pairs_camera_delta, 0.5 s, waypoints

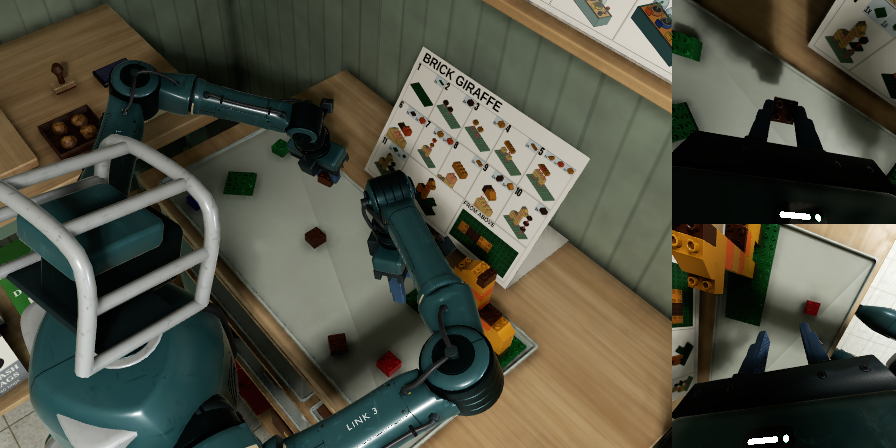R 113 99 1177, 17 68 72, -35 72 -60, 43. L -18 -106 1473, 19 38 91, 84 42 -34, 30. Base. Camera 1140, -1 -64 -77

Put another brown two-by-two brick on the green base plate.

R: position x=-80 y=+45 z=+27 rotation rx=-1.3 ry=-8.6 rz=-20.2 | L: position x=+81 y=+82 z=-61 rotation rx=-0.3 ry=+30.3 rz=+36.4 grip=-30 | base forward=+0 left=+0 turn_left=+0.0
